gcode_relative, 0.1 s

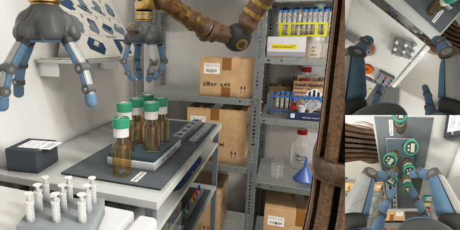R 549 -3 290, 2 -1 -100, 83 -56 2, 60, tips 0 -40 179, 40 -1 179, 1 40 179, -40 1 179. L 476 451 291, 0 0 -100, -1 -100 0, 195, tips 0 110 179, 110 0 179, 0 -110 179, -110 0 179. Base. Camera -71 910 398, 48 -85 -22, -87 -49 1

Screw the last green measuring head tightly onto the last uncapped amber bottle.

T1 G91 G1 X-5.5 Y-0.6 Z6.3 A-0.2 B-0.1 C6.5 S61.3
T1 M100 (index) -0.3 1.3 -0.1
T2 G91 G1 X-0.3 Y0.3 Z0.0
